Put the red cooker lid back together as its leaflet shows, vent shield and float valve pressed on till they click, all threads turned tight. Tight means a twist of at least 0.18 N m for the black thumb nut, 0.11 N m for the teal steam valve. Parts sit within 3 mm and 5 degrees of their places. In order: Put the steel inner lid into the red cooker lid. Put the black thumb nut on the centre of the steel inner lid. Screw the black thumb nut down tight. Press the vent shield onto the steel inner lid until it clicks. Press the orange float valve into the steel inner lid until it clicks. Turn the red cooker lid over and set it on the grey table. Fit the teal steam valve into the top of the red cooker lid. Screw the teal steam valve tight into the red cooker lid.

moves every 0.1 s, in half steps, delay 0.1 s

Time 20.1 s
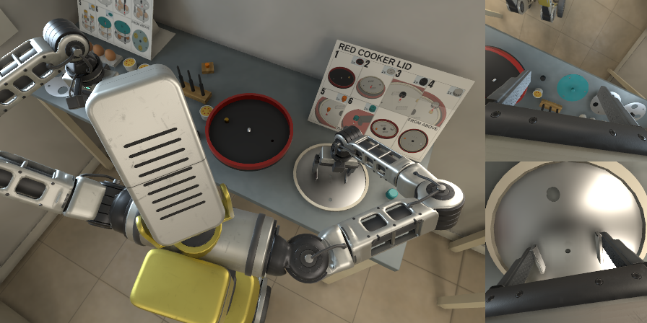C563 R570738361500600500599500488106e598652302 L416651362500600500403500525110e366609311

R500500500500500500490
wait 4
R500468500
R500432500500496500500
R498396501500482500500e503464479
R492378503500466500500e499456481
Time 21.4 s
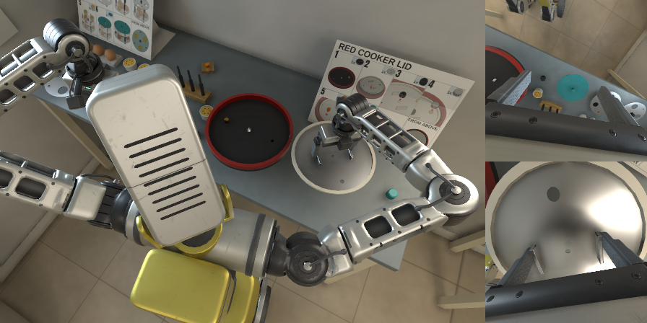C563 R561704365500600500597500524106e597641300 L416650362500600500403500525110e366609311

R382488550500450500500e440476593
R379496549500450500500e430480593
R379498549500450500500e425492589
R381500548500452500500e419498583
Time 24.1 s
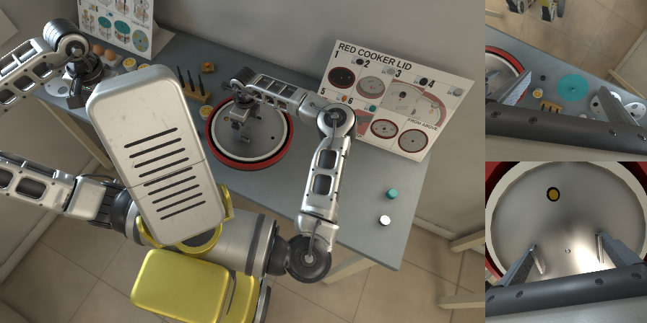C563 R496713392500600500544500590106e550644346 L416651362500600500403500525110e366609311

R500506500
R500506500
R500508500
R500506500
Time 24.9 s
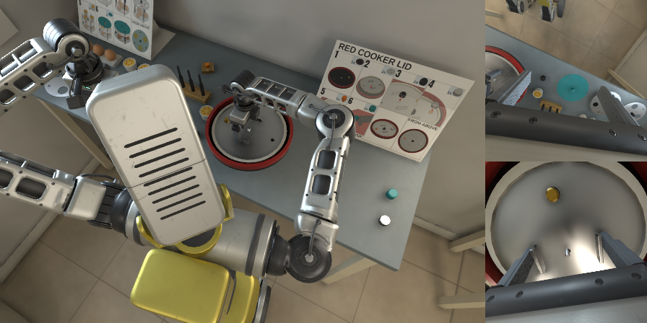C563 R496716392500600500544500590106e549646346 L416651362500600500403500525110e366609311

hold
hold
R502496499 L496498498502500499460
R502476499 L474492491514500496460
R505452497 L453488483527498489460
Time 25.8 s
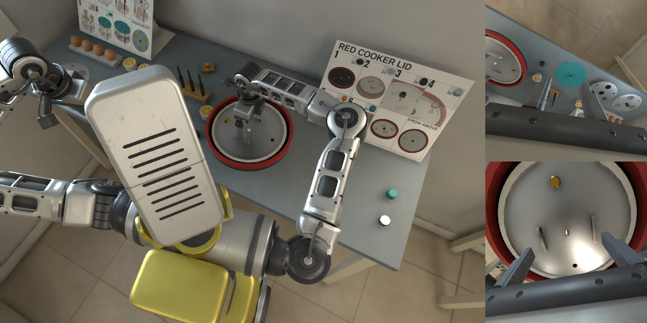C563 R501703389500600500544500590110e556639342 L405648359512597522402508520047e352630304

R576488449499494498500e574488453 L478516517508474468500e489544455
R590494444498494501500e585496441 L486526529501468461500e498526439
R603502438498494501460 L493538540493464454500
R610508441499492498460 L507554558483462449500
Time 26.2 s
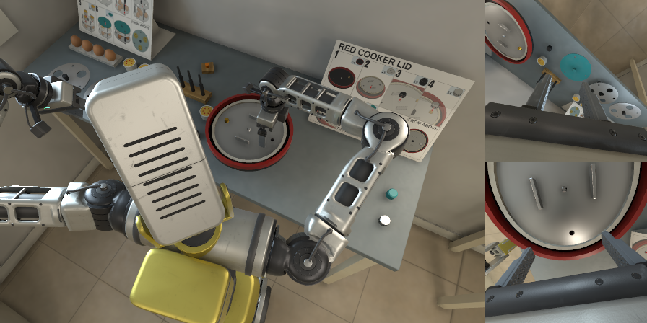C563 R519700377500600500541500591110e573635331 L400652363530590532405531502047e348643297

R612510444499492498460 L521566570474462450500
R615514449499492498475 L533578582463462455500
R619518454499492498500 L546588590454462461500
R619522462498494501500e548526410 L554598596448460470500
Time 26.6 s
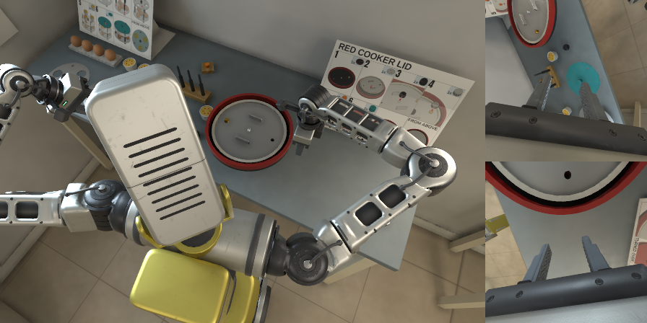C563 R543702365500600501535499594049e591639311 L404665377553580528426559468047e347645300

R617524463498494501500 L560606597445458479500
R613524453499492498500 L567610590444454492500
R610526441499492498500 L573610581443450502500
R603526431500492500500 L579606568447444514500
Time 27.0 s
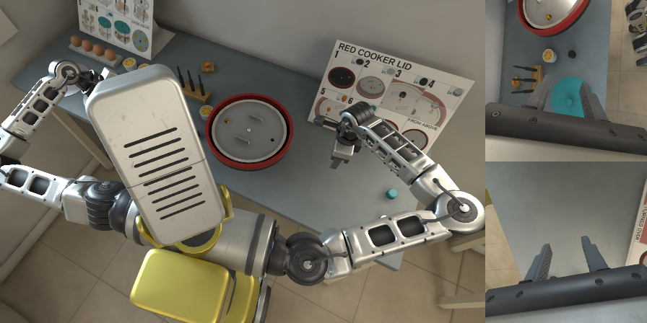C563 R568707355500600500530500595049e600647291 L416687397559579513452548426047e350658328

R598526423499492498500 L579602550450442526500e576564610
R591526417499494498500 L584586521462448537500
R586524413500494500500 L584566492473456547500
R580524411500494500500 L573546476484464552500
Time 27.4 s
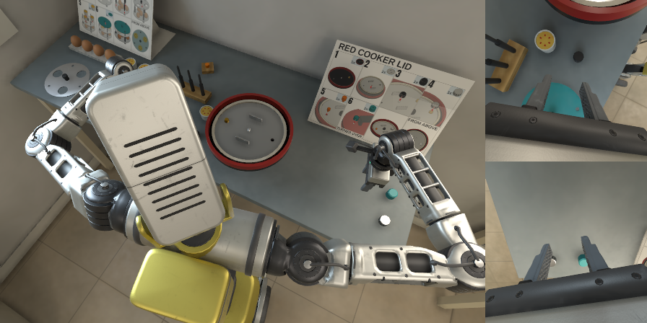C563 R589712339500600500525500597049e602656268 L434709408541591503483511402047e366673352

R570522415499496498500 L558534471491470552500
R553518431499498498500e478532438 L542522472496480541500
R535512452e483524461 L529512476499490527500
R518506476e490516478 L514506486500496514500
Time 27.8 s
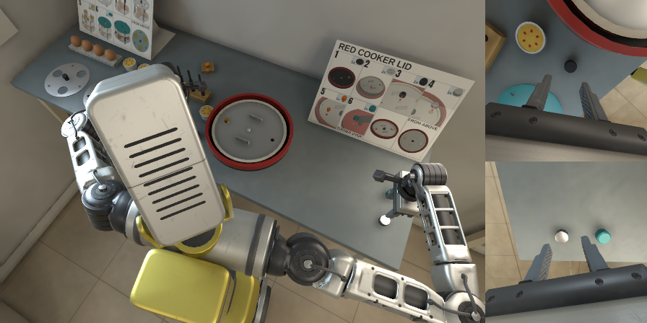C563 R604717321500600500522500598049e598664249 L447717402506600500503500400047e383676365

hold
L500500500
hold
L502502499
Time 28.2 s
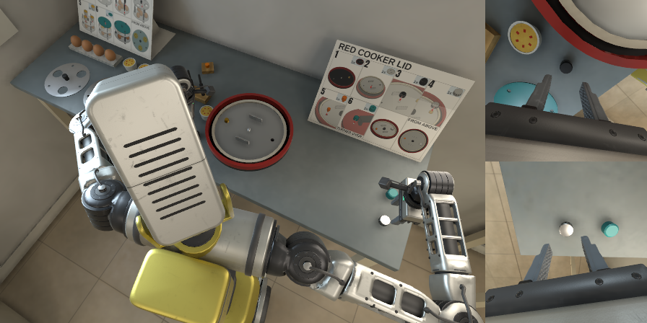C563 R607718318500600500521500598049e596666246 L449718400500600501505501400047e386676367

L502518499
L501536502
L502552503
L503560501
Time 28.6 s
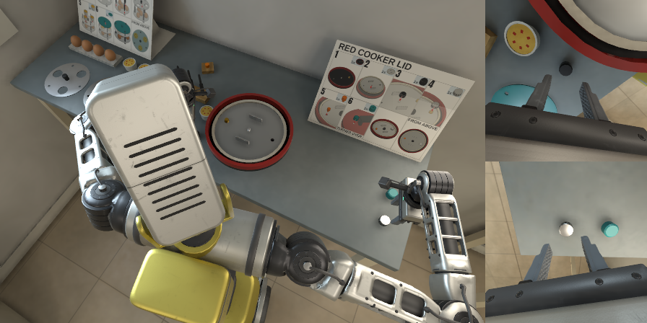C563 R607718318500600500522500598049e596666246 L449722400500600500505500400047e386678367

L500560500
L500552500499500498500
L500542500
L500530500
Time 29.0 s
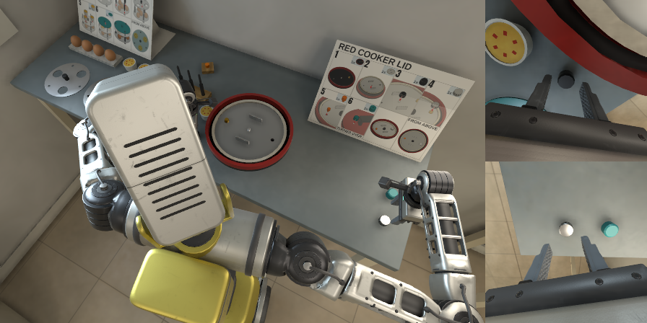C563 R607718318500600500522500598049e596666246 L449734400500600500505500400047e386683365

L500514500
L500504500500500500460
L500500500500500500460
L500500500500500500460
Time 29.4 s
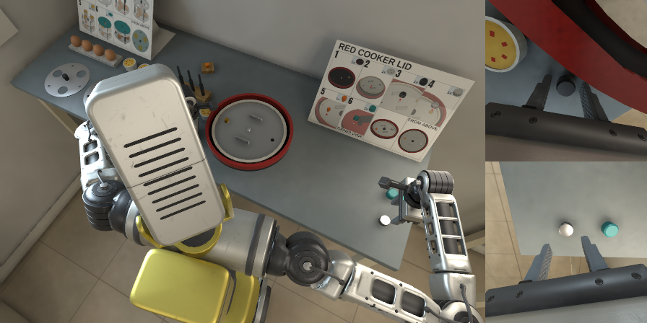C563 R607718318500600500522500598049e596666246 L449738400500600500505500400047e386684365

L500500500500500500490
L500500500500500500490
L500500500500500500490
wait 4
L500472500
L502442499500498500500
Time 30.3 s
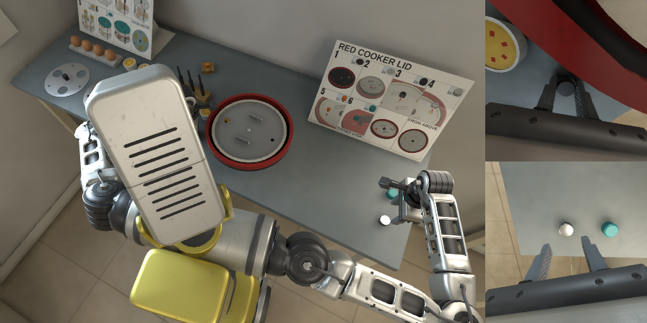C563 R607718318500600500522500598049e596666246 L449738400500600500505499400028e386684365

L507416500500486500500
L513400498500468500500
L524388496500444500500e519448525
L532388493500424500500e522424529
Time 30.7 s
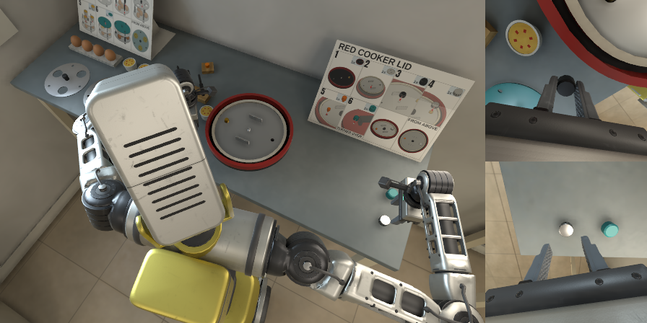C563 R607718318500600500522500598049e596666246 L451718400501600500522500403028e387678367

L548396489498414501500e536404532
L565408486498412501500e547400531
L587432483500412500500e564418524
Re500502500 L602458480500412500500
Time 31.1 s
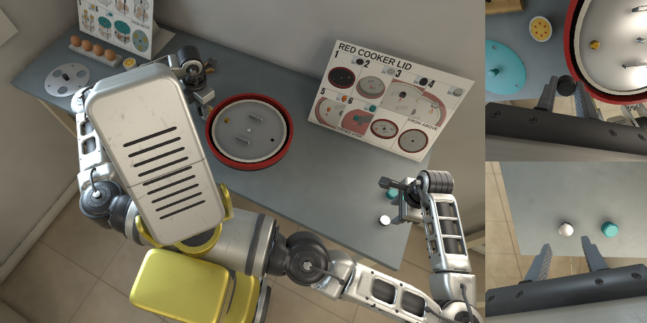C563 R607718318500600500522500598049e596666246 L463697397500600500576500435028e395659374

L613482478500412500500
L614498477502414499500
L607522477502424499500
L595534480502438499500
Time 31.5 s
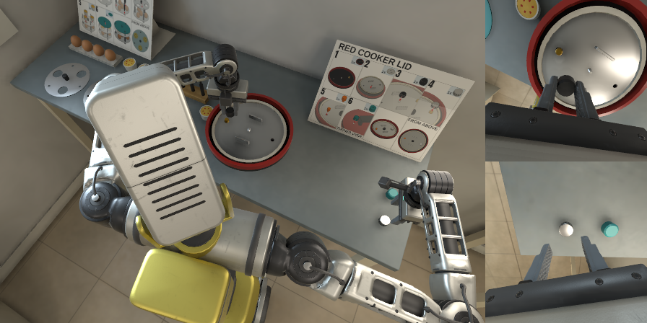C563 R607718318500600500522500598049e596666246 L487694392500600500600500493028e415652378

L563544487500462500500
L532542493
L511526498
hold
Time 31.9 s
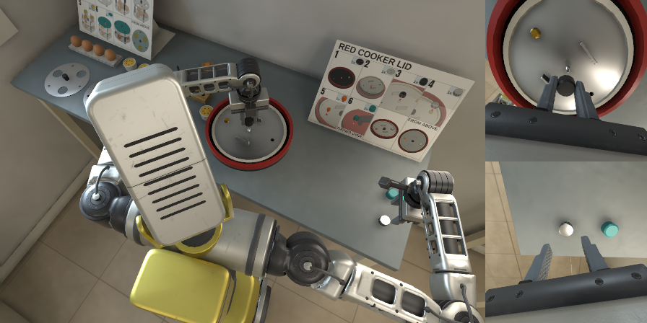C563 R607718318500600500522500598049e596666246 L499702389499600500599501516028e429655378

hold
hold
L499518506
L499536510
L499538510
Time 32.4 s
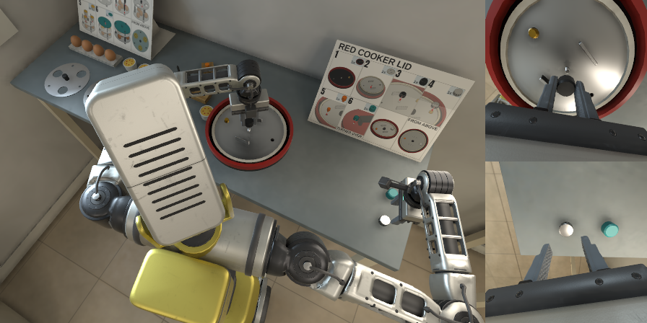C563 R607718318500600500522500598049e596666246 L499704390500600500599500516028e429656378

L500530507
L501522504
L500514500
L500512500
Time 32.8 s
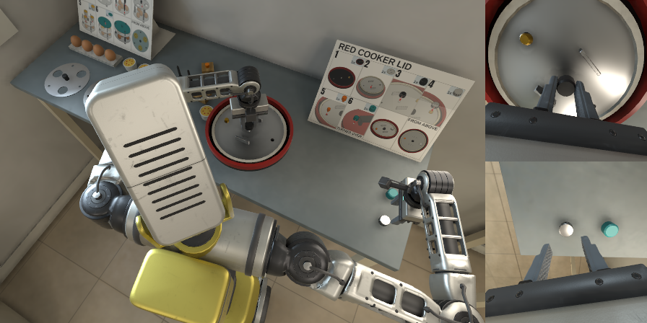C563 R607718318500600500522500598049e596666246 L499711391500600500599500516028e429660378

L500512500
L500516500
L500514500
L498508501
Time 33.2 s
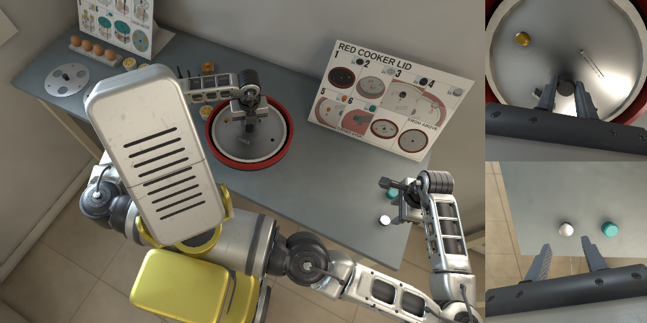C563 R607718318500600500522500598049e596666246 L499714391500600500599500516028e429661378

hold
L499504503500498500500
hold
hold
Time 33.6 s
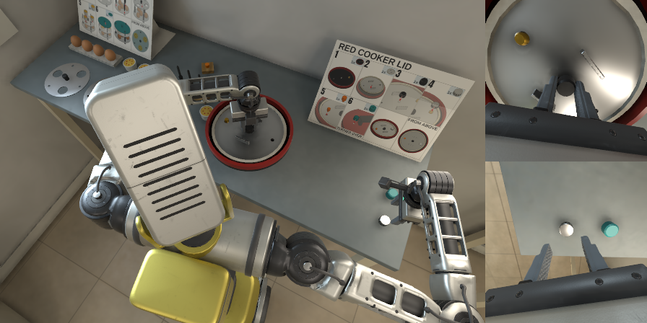C563 R607718318500600500522500598049e596666246 L499715391500600500599500516028e428661378

L501504502500526500500
L501504502500556500500
L501504502500582500500
L501504502500600500500
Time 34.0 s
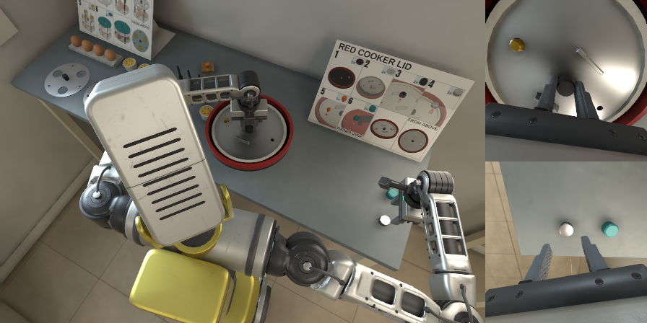C563 R607718318500600500522500598049e596666246 L499715391500600500600500497028e429661378

L501504502500608500500
L501504502500608500500
L501504502500608500500
L501504502500608500500
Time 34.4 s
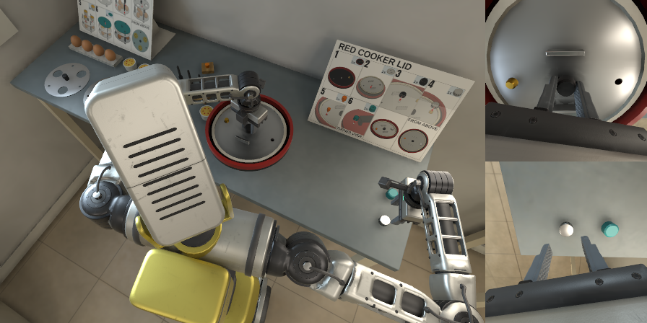C563 R607718318500600500522500598049e596666246 L499715391500600500570500428028e429661378

L500504500500608500500
L500504500500608500500
L500504500500608500500
L500504500500608500500
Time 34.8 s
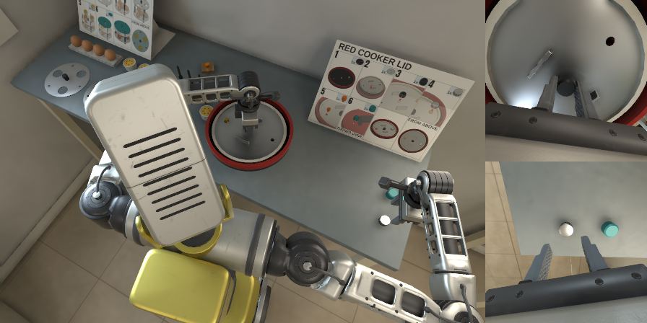C563 R607718318500600500522500598049e596666246 L499715391500600500497500400028e428661378

L500504500500610500500
L500504500500610500500
L498504501500608500500
L498504501500608500500
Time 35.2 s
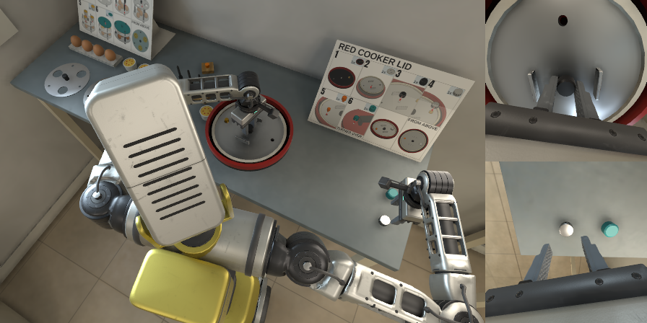C563 R607718318500600500522500598049e596666246 L499715391501600500426500433028e428660378

L498504501501608502500
L498504501500608500500
L498504501500608500500
L498504501501608502500
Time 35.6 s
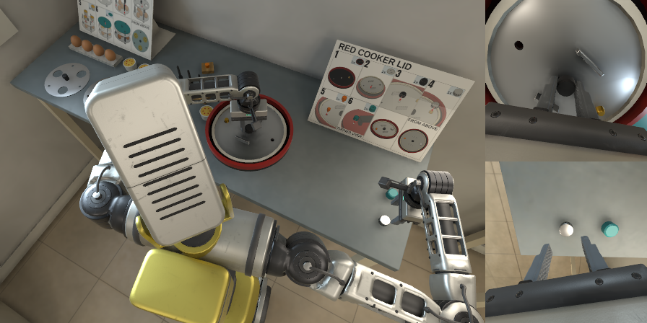C563 R607718318500600500522500598049e596666246 L499715391501600500400501506028e428660378

L499504503500610500500
L499502503500606500500
L499500503500590500500
L499500503500570500500
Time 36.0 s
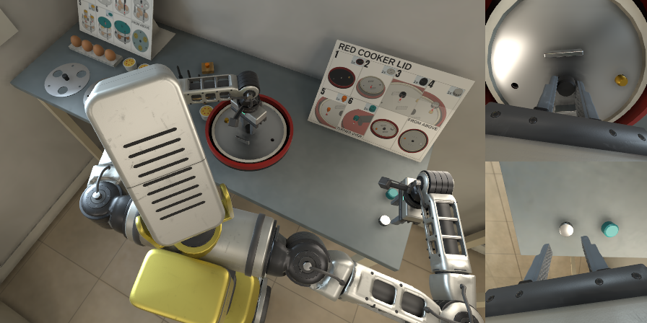C563 R607718318500600500522500598049e596666246 L499715391500600500435501576028e428660378

L499500503502540499500
hold
hold
L499500503500472500510
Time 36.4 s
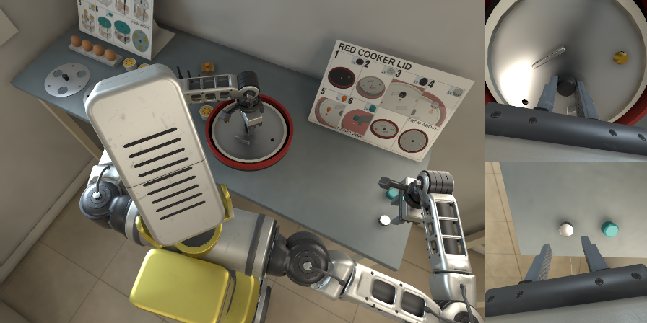C563 R607718318500600500522500598049e596666246 L499715391500600500463501593028e428660378

L502500503501440502500
L502500503501410502500
L500500500502392499500
L499500498502386499500
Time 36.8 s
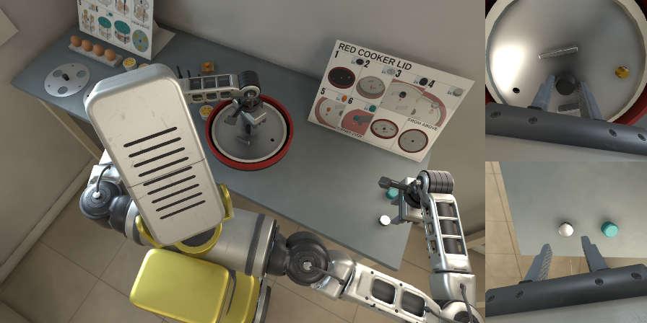C563 R607718318500600500522500598049e596666246 L499715391500600500430500571038e429660378

L500500500500384500500
L502500499499384498500
L502500499499384498500
L500500500500384500500
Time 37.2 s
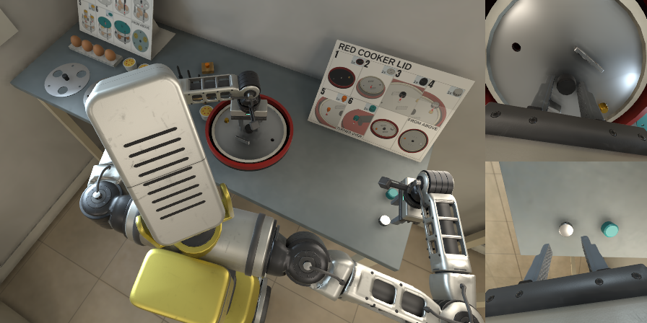C563 R607718318500600500522500598049e596666246 L499715391500600500400500493038e428660378

L500500500500384500500
L500500500500384500500
L498500501500384500500
L500500500500384500500
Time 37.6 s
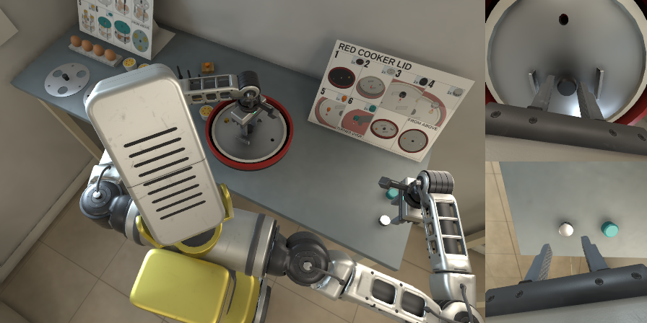C563 R607718318500600500522500598049e596666246 L499715391500600500441500419038e428661378

L500500500500384500500
L500500500500384500500
L500500500500382500500
L500500500500382500500
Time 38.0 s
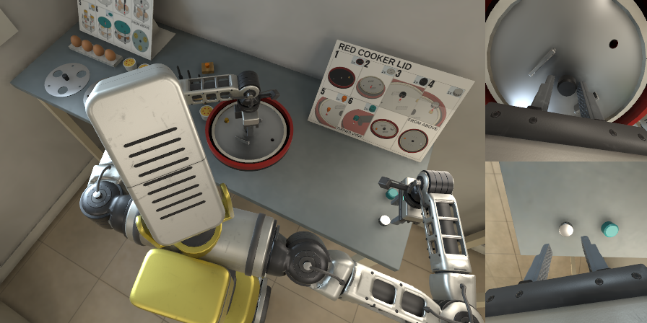C563 R607718318500600500522500598049e596666246 L499715391500600500524500403038e428661378

L500500500500384500500
L500500500500384500500
L500500500500384500500
L500500500500384500500
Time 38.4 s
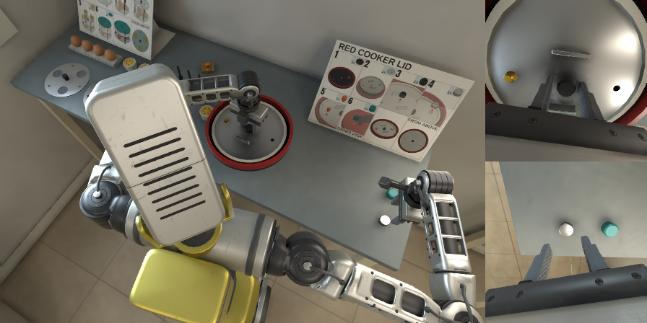C563 R607718318500600500522500598049e596666246 L499715391501600500590499457038e428662378

L500500500500384500500
L500500500500384500500
L500500500500384500500e503496501
L500500500500384500500
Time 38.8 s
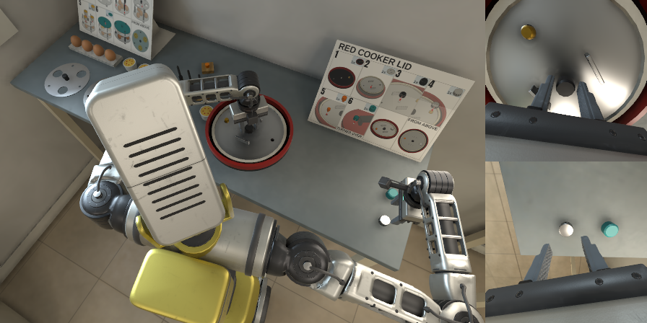C563 R607718318500600500522500598049e596666246 L499715391501600500591499541038e428663378

L500500500500386500500
L499500498500402500500
L500500500500426500484
L500500500500458500500
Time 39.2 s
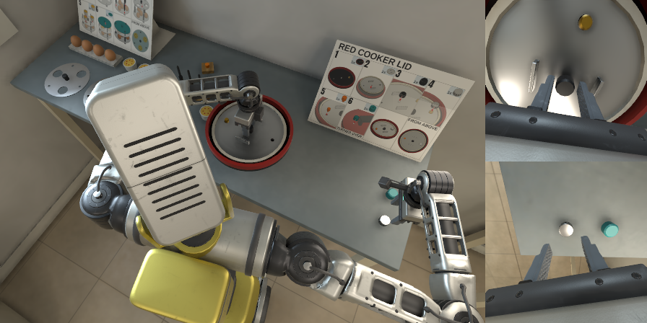C563 R607718318500600500522500598049e596666246 L499715391500600500533499595038e428662378

hold
hold
L501500502500500500493
L501500502500500500504
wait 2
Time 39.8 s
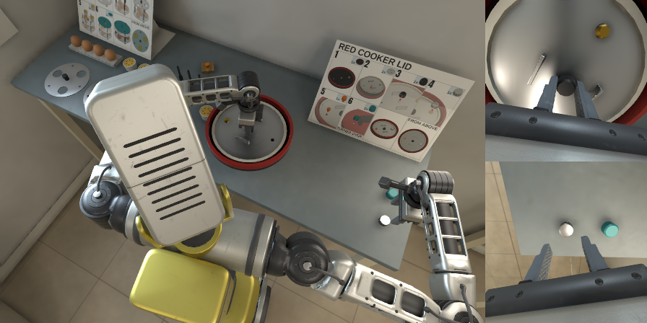C563 R607718318500600500522500598049e596666246 L499715391500600500514500599028e428663378

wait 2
L501502502500528500500
L501504502500558500500
L500506500500582500500
L500506500500600500500
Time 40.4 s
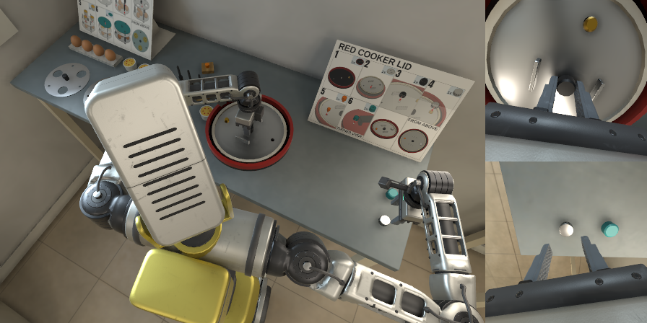C563 R607718318500600500522500598049e596666246 L499715391500600500541500591028e428663378

L501506502500608500500
L501506502498610501500
L500506500501610502500
L500506500501610502500
